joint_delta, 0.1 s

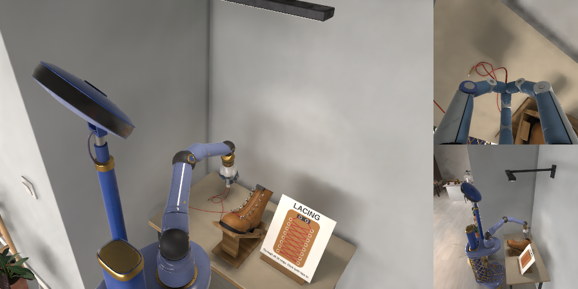R joints -41 64 -45 65 44 60 84, 655 187 925, 12 0 -99, 3 -100 0, 0, tips 0 -7 134, 5 4 134, -6 4 135. Torso joints 589. Base. Camera -517 -618 2174, 65 50 -57, 62 -79 2

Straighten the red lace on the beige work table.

R506524492491519486490500t500506496i494495495m507495494 T501
